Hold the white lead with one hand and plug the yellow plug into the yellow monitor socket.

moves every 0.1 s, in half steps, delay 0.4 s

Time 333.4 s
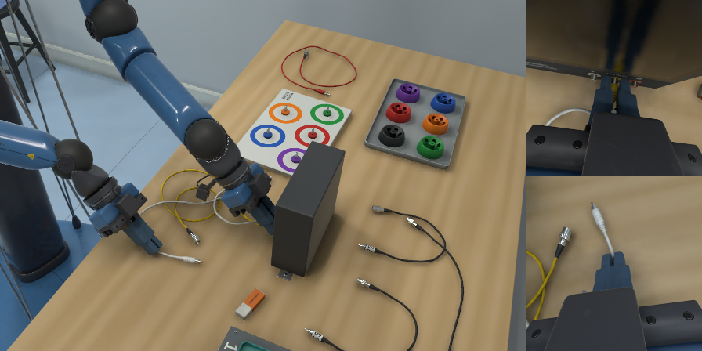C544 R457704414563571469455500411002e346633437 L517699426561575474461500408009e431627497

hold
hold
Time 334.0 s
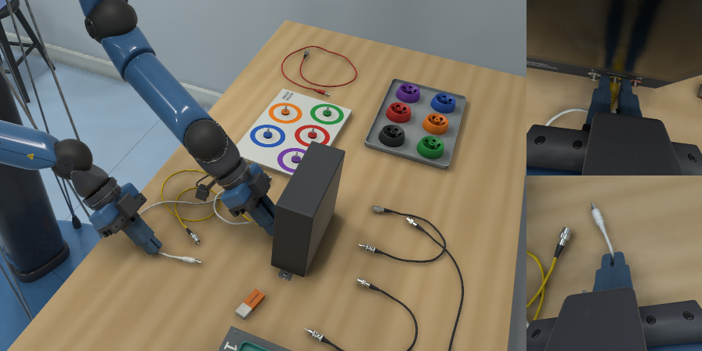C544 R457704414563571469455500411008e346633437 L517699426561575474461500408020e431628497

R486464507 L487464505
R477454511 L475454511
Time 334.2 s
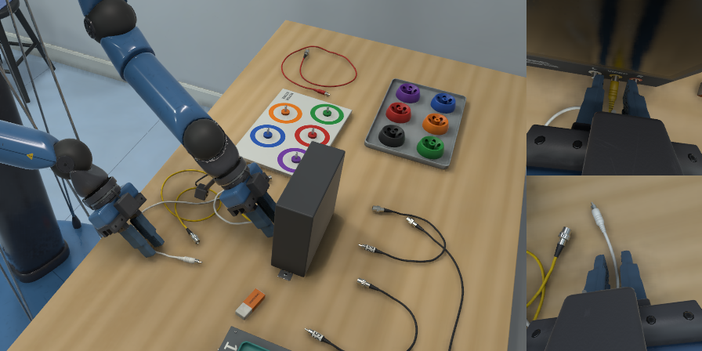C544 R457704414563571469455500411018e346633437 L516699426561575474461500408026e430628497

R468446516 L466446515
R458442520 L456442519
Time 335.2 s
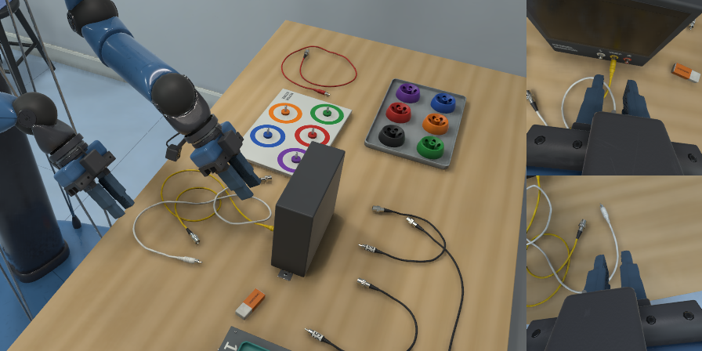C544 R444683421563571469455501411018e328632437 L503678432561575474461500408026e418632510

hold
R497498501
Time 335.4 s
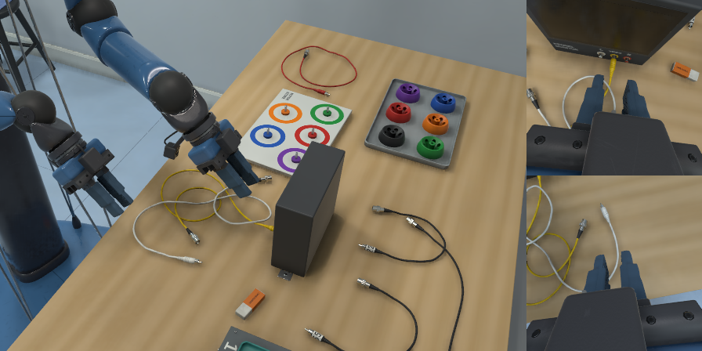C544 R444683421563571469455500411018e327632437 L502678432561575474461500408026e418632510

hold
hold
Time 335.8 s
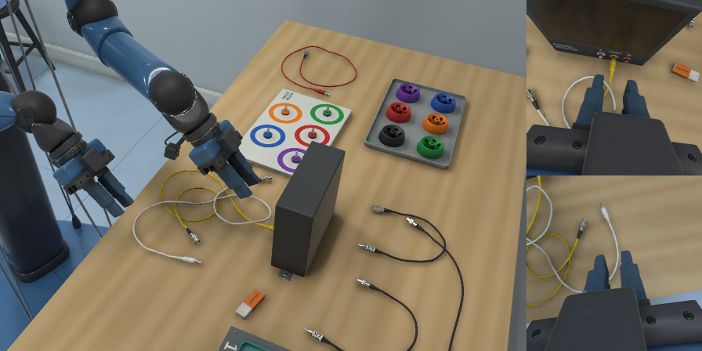C544 R444683421563571469455500411018e327632437 L502678432561575474461500408026e418632510

hold
hold
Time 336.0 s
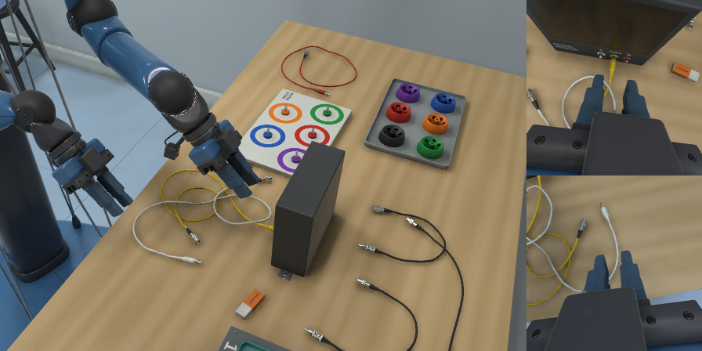C544 R443683421563571469455500411018e327632437 L502678432561575474461500408026e418632510

hold
hold
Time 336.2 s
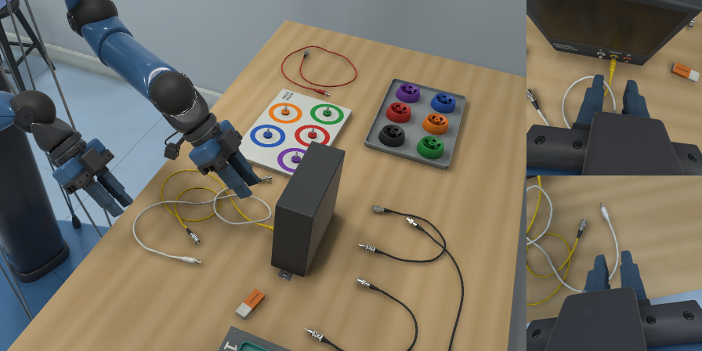C544 R444683421563571469455500411018e327632437 L503678432561575474461500408026e418632510

hold
hold
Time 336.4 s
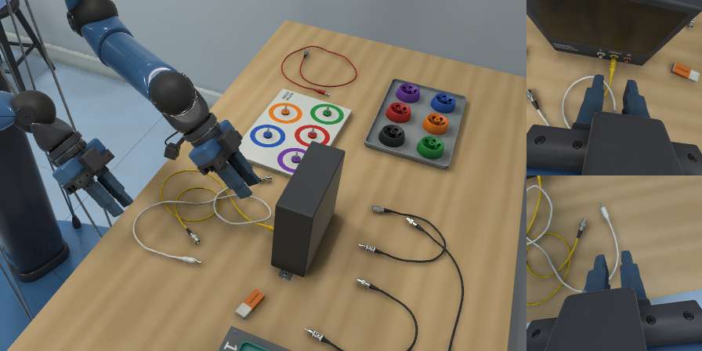C544 R444683421563571469455500411018e327632437 L503678432561575474461500408026e418632510

hold
hold
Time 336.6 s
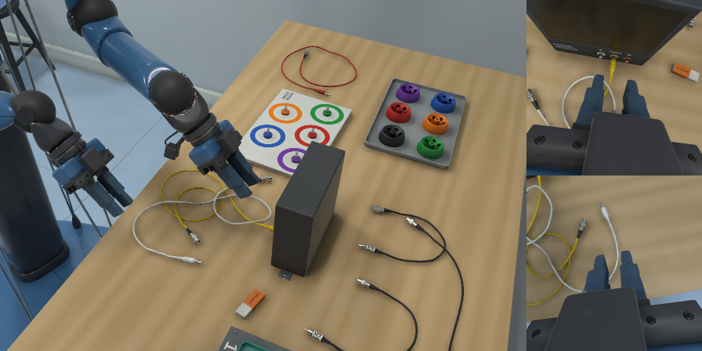C544 R444683421563571469455500411018e327632437 L502678432561575474461500408026e418632510

hold
hold
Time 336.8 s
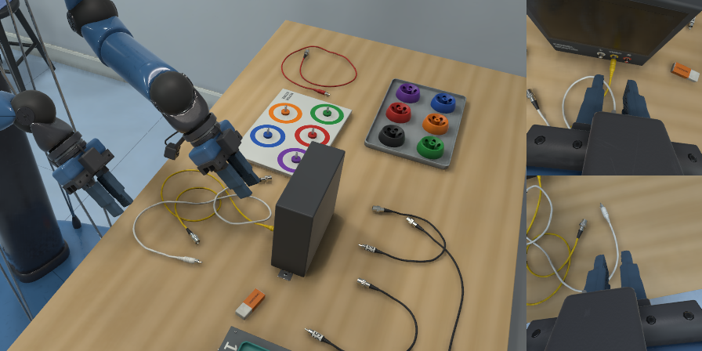C544 R444683421563571469455500411018e327632437 L503678432561575474461500408026e418632510

done
